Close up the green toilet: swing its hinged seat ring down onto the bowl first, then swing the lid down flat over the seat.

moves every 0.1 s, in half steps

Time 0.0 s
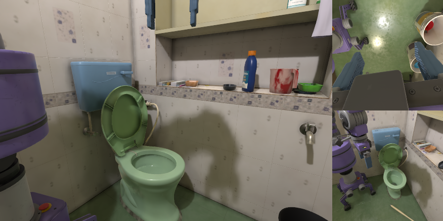C515 R501475356500600499596500473094e451383354

R498496499
R498496499 B501496500
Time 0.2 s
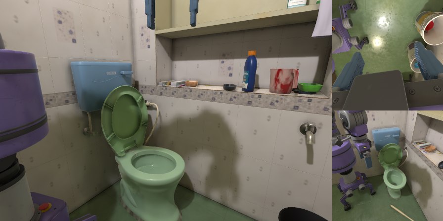C515 R502475356500600499596500473094e451383354

B503486500
B507472500
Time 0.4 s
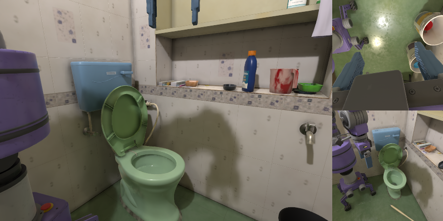C515 R504474357501600499596499473094e453383354

B510459500
B513449500
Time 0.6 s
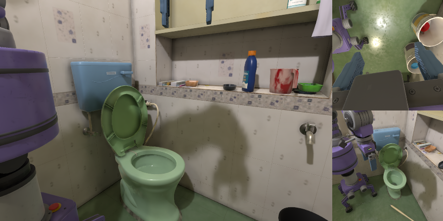C515 R514474356501600499596499473094e462383354

B514442500
B515440500
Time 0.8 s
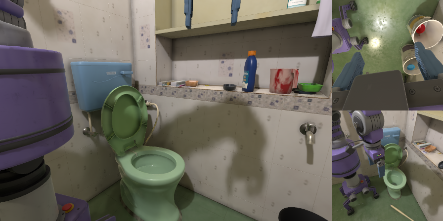C515 R529475355500600499596500473094e476384353

B515442500
B514447500
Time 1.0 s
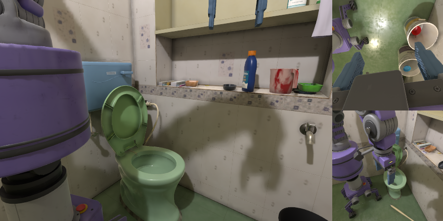C515 R542475355500600499596500473094e488383353

B511455500
B509466500
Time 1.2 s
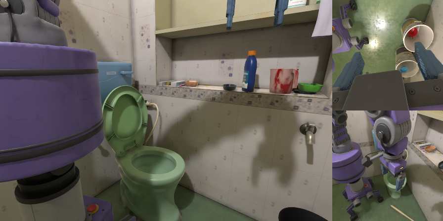C515 R552476354499600499596500473094e498383352

B506479500
B502491500
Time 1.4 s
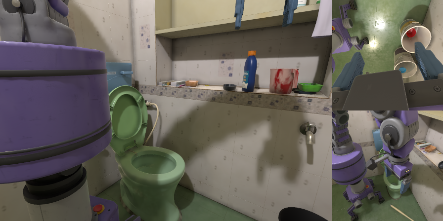C515 R556475355500600499596500473094e502382352

hold
hold
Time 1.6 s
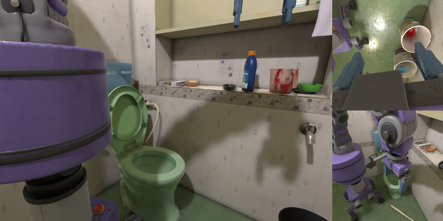C515 R554474354500600499596499473094e502381352

hold
hold
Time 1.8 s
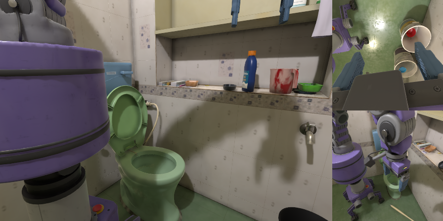C515 R553474355500600499596499473094e502382352

hold
hold
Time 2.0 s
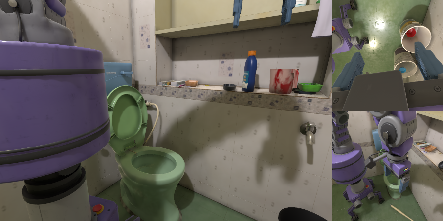C515 R554475354500600499596500473094e504382352

hold
hold
hold
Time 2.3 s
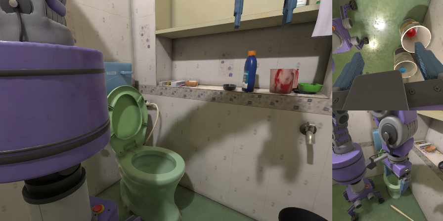C515 R555475354500600499596500473094e504383352

R483500514
R466504534499502502500
